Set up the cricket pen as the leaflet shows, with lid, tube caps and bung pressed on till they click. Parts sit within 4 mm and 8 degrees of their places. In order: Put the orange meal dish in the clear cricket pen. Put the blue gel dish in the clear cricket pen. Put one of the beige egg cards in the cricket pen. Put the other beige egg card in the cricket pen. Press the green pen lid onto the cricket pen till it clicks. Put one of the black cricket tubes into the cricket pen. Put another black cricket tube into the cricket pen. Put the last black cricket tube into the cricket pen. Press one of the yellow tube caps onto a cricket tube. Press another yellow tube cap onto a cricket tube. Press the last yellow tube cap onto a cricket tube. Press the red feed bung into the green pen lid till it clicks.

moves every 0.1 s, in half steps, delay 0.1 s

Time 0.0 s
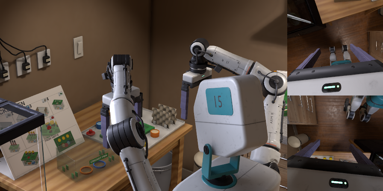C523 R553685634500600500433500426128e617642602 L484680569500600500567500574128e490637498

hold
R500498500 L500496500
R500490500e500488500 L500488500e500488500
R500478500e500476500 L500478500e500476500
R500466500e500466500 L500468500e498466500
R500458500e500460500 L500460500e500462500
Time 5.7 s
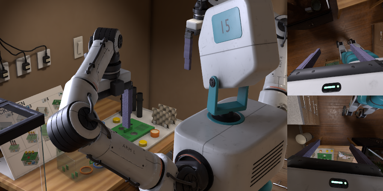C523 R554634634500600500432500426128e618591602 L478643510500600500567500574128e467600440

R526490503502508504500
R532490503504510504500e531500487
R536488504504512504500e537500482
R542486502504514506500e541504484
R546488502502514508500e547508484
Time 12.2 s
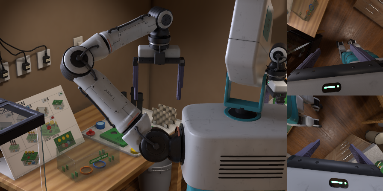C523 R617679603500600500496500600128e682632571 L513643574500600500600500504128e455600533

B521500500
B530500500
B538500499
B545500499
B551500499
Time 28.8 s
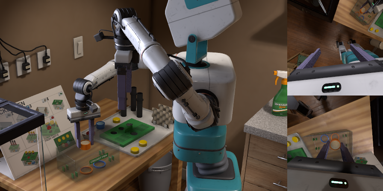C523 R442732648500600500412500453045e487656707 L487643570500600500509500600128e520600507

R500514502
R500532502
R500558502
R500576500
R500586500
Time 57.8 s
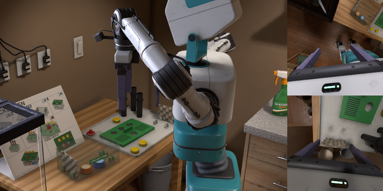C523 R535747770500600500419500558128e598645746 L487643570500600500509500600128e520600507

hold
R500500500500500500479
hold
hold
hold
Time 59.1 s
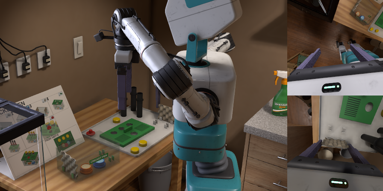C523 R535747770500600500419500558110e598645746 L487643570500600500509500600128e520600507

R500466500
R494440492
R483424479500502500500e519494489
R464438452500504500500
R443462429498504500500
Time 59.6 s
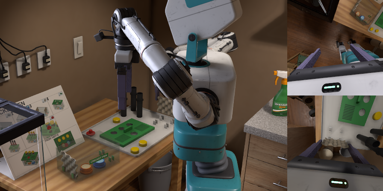C523 R533733767499600501419499559110e601644744 L487643570500600500509500600128e520600507

R434478417498504498500
R432482415500504500500e453512526
R432484415500506500500e443516529
R432482413498506500500e433516529
R432482413498506502500
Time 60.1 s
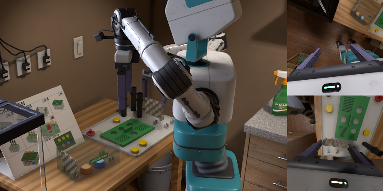C523 R515727744500600501422500563110e590646750 L487643570500600500509500600128e520599507

R434484413
R432482415500504500500
R432484415500506500500
R432484415498506500500
R432482413498506500500
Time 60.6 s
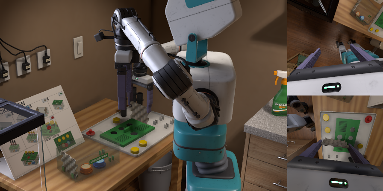C523 R496723721500600501426500567110e565649757 L487643570500600500509500600128e520600507

R432482415500506502500e386504491
R432484415500506502500
R432482415498506502500
R434482415498504500500
R434482415500504500500
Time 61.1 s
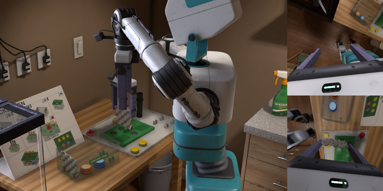C523 R478718697500600500430500571110e533651752 L487643570500600500509500600128e520600507

R434484417500504502500
R443490427
R457496444500502502500
R470504463
R483512479
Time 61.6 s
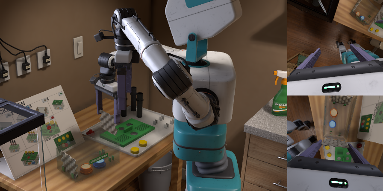C523 R463715678500600501432500573110e510651739 L487643570500600500509500600128e520600507

R492514492
R498510498
hold
R500500500
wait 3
R500514500498500500500
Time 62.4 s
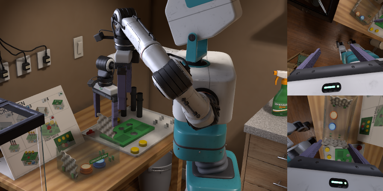C523 R461717676500600500432500573110e507653736 L487643570500600500509500600128e520600507

R500534500
R500558502e504518502
R500576500500500502500e504526500
R500584500e502530498
R500580500
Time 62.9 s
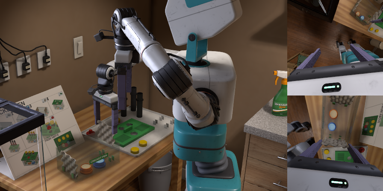C523 R462731676500600500432500573110e507658736 L487643570500600500509500600128e520600506

R500558500
R500536500
R500526500
R500522500
R500520500
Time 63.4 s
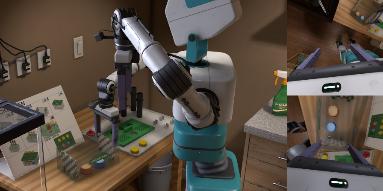C523 R462744677499600500432500573110e507663735 L487643570500600500509500600128e520600507

R500518500
hold
hold
R500500500
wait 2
R500500500500500500510
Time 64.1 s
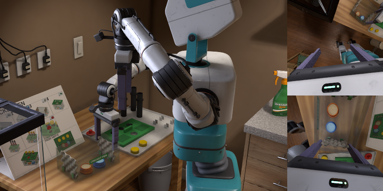C523 R462747676499600499432500573110e508664735 L487643570500600500509500600128e520600507

R500500500500500500507
hold
hold
hold
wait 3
R500486500
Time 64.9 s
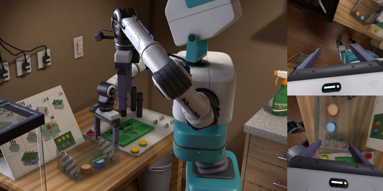C523 R462747676499600499432500573117e508664735 L487643570500600500509500600128e520600507

R500468500
R500442502
R504424508
R514438537500498498500
R525468565500494498500
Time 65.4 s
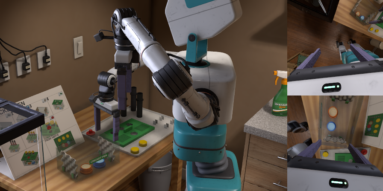C523 R463733680499600499431500572117e510658739 L487643570500600500509500600128e520600507

R532494586500494500500
R536510596500494500460
R537516600500492498460
R536516598502492498460
R536516598502494498500
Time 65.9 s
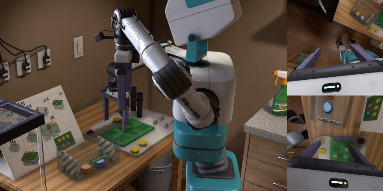C523 R472734705500600499426500568096e532656751 L487643570500600500509500600128e520600507

R537516600502494500460
R538516598500494500461
R536518594500494500500
R528518577502494500500
R521518559
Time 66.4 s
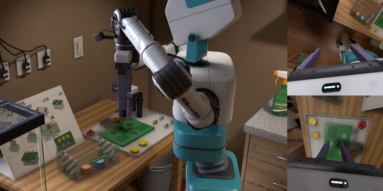C523 R482739730499600499422500563038e551654756 L487643570500600500509500600128e520600507

R512518537
R507518520
R504514508
R502508502
R500504500
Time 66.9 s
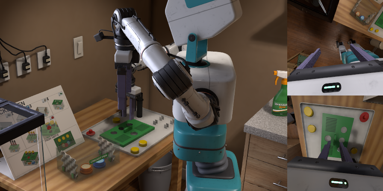C523 R484743736500600500422500563038e553654756 L487643570500600500509500600128e520600507

R500502500
hold
hold
hold
R500512500
R502526500
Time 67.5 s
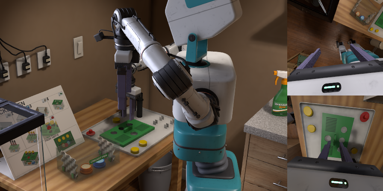C523 R484743736499600500422500563038e553654756 L487643570500600500509500600128e520600507

R502542498
R502552498
R500552498e480508497
R500546500500500500500e482506497
R498534500
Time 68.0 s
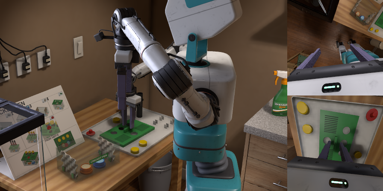C523 R484756736500600500422500563038e550656756 L487643570500600500509500600128e520600507

R502526500
R500514500
R500506500
hold
R500500500500500500462
hold
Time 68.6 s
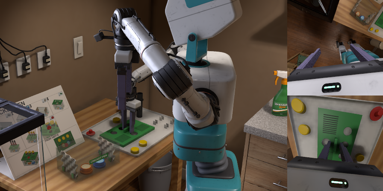C523 R484760735500600500422500563038e547657755 L487643570500600500509500600128e520600507

hold
hold
hold
hold
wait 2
R500484500
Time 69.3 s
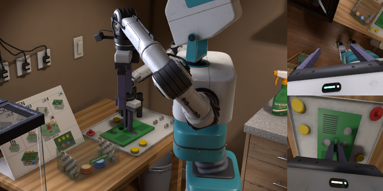C523 R484760735500600500422500563011e547657755 L487643570500600500509500600128e520600507

R500464500
R496436494500502500500
R493414486
R485404471500504500500
R478408455
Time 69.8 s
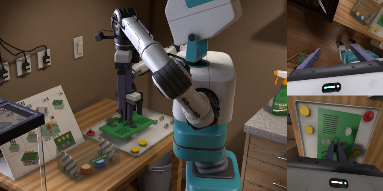C523 R483748734500600500423500564011e551654756 L487643570500600500509500600128e520600507

R467424436500504498500
R458442422498504498500
R452462414498504500500e423498482
R450478408500506500500
R450488404500506500500
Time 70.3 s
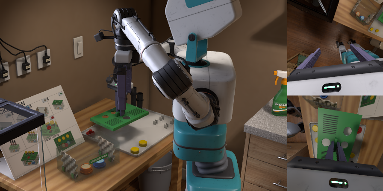C523 R473729714500600500426500567011e534653752 L487643570500600500509500600128e520600507

R448496404500504502500
R448498404500504502500
R448498404498504502500
R449498402498504502500
R448498404500504500500e421502432
